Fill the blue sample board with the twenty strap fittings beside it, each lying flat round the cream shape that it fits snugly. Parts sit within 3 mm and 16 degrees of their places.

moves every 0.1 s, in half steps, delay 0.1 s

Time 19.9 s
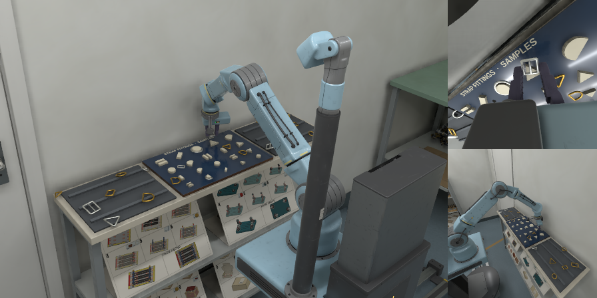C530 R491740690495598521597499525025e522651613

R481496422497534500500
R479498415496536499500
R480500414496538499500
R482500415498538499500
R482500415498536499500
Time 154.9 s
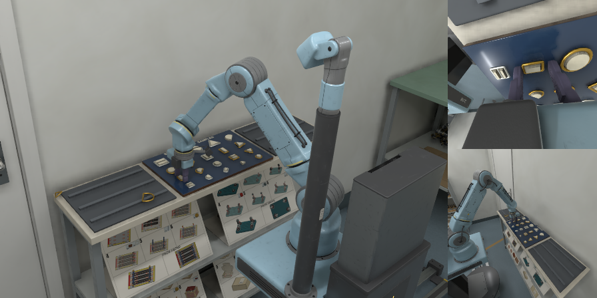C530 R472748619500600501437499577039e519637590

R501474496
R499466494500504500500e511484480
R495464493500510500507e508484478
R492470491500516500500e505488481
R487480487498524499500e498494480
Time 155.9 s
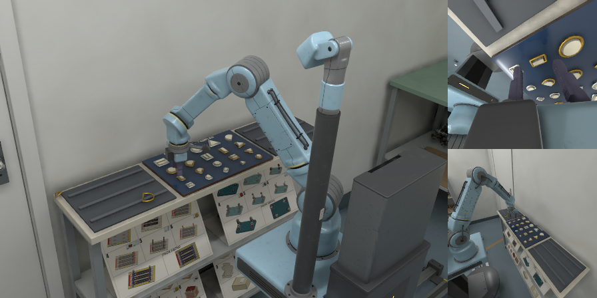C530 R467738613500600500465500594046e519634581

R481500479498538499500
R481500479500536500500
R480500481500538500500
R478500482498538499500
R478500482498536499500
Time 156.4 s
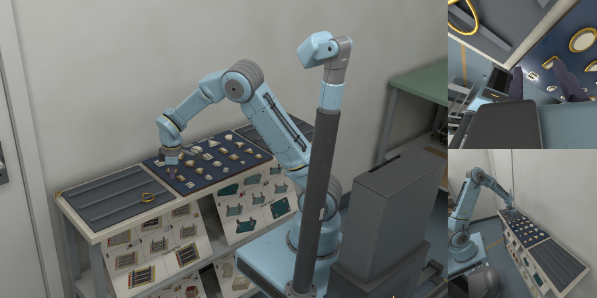C530 R462738608500600499500501600046e515635575

R480500483498536499500
R480500483498536499500
R480502483498538499500
R480500483500538500500
R478500482500536500500
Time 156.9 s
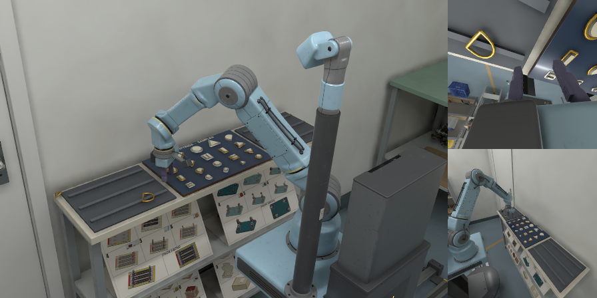C530 R456738603500600497535502594046e511637571

R480500483498536499500
R480500483498538499500
R480500486498536499500
R480500486498536499500
R480500486498538499500
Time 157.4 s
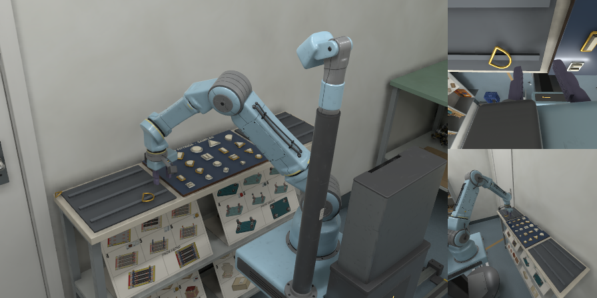C530 R451738599500600497565503576046e507640565

R480500486498538499500e482514475
R482502488500536497500
R482500488500536497500
R483500486498538499500
R482500488498538499500
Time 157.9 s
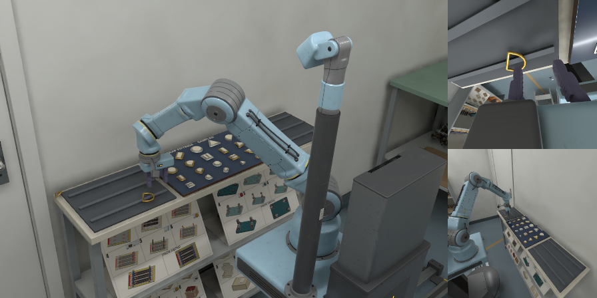C530 R445738595500600496587502549046e502643559

R482500488498536499500
R483502489498536499500
R485502487500536497500
R485506490500534497500
R486512491498530499500
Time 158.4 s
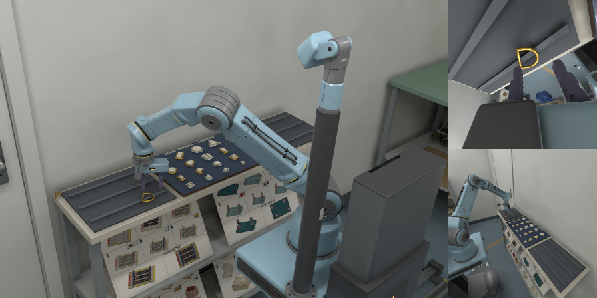C530 R441738592500600495599501515046e499647555

R491514492498524499500
R495514493498516499500
R497512497500508500500
R499508502
hold
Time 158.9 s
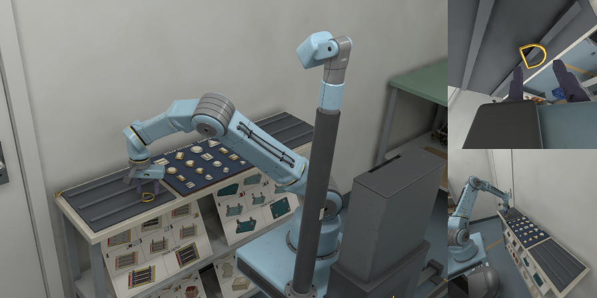C530 R438741590500600494600500496046e496650553

hold
R500500500500502500500
hold
R500500500500500500500
R500504500
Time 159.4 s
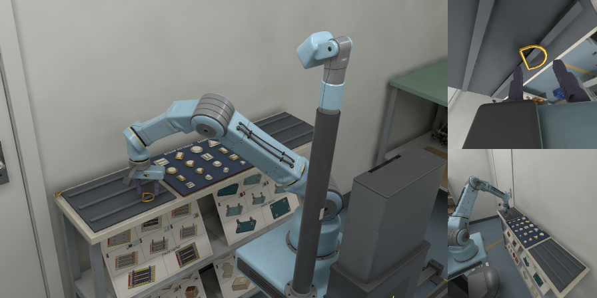C530 R438742590500600494600500495046e496650552

R498512499498502499500
R498518499
R500518500500502500500
R501516498
R500512500
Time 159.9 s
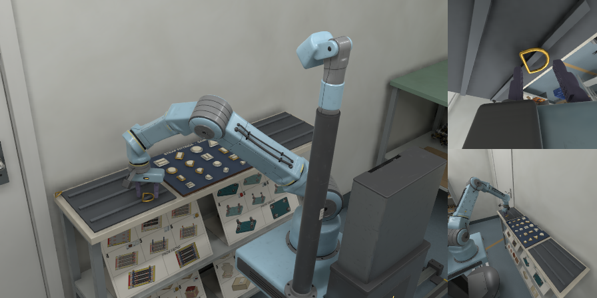C530 R438745590500600493600499494046e495652553

R500506500
R503502500
hold
hold
R500500500500500500486
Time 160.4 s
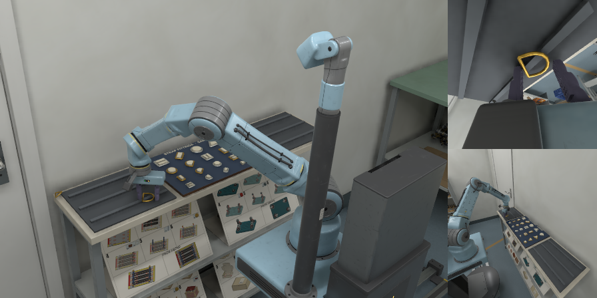C530 R439746590500600493600499494046e494653553

hold
hold
hold
R500498500
R500490500
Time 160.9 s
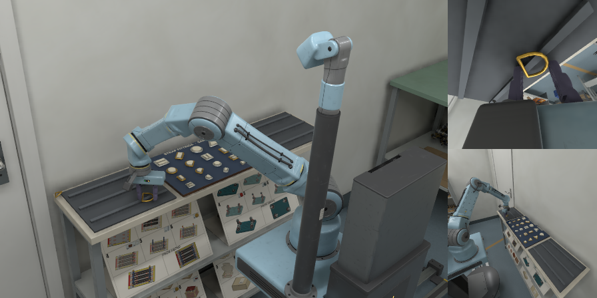C530 R439746590500600493600499494040e494653553

R500482500500500500490
R503474503500498500500
R505468507500494500500
R510470516500486500500
R517476524502478501500
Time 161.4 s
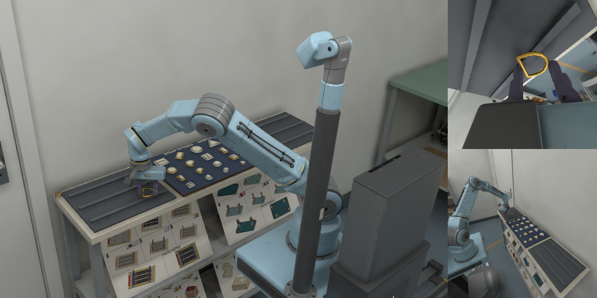C530 R439741590500600493600500496040e496650553

R525486533502470501500
R529494537502466501500
R533500542502464501500
R533500542502462501500
R534500544502460501500
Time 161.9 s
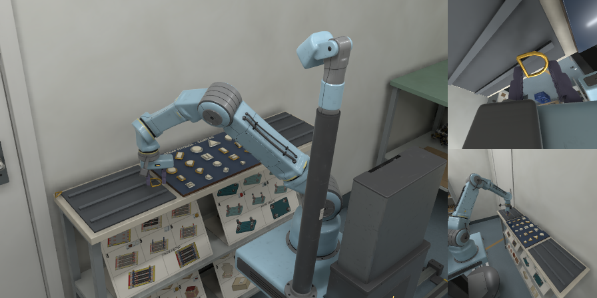C530 R445738598501600495598501520040e501645560

R533500542502462501500e516488528
R533498542502462501500e516488528
R534500544502462501500e517488532
R536502545502462501500e520490535
R535500542502462501500e522490533
